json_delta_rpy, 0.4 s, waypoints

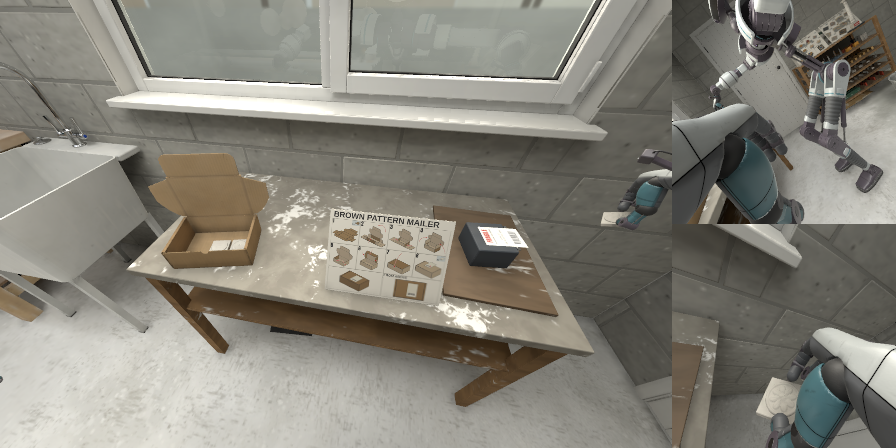R 623 -762 965, 0 0 -100, 70 -72 0, 32, tips 24 21 137, 25 91 135, 9 55 79. L 377 624 880, -10 -36 -93, 27 89 -37, 70, tips 21 -13 153, 30 -104 155, 6 -104 155. Base. Head -4 43. Camera 228 -6 1359, 73 -5 -68, -7 -100 0

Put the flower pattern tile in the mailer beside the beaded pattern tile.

{"right": {"position": {"x": 1.1, "y": 0.3, "z": -0.5}, "rotation": {"roll": 0.0, "pitch": 0.1, "yaw": 0.0}, "grip": 0.14, "thumb": {"thumb_x": 0.2, "thumb_y": 7.7, "thumb_z": -1.6}, "index": {"index_x": 0.9, "index_y": -7.3, "index_z": -2.3}, "middle": {"middle_x": 0.0, "middle_y": 0.0, "middle_z": 0.7}}, "left": {"position": {"x": 0.9, "y": 0.0, "z": -0.5}, "rotation": {"roll": 0.0, "pitch": 0.1, "yaw": 0.0}, "thumb": {"thumb_x": -0.3, "thumb_y": 0.0, "thumb_z": -0.2}, "index": {"index_x": 0.0, "index_y": -0.1, "index_z": 0.0}}, "base": {"forward": 2.8, "left": 68.4, "turn_left": 0.1}}
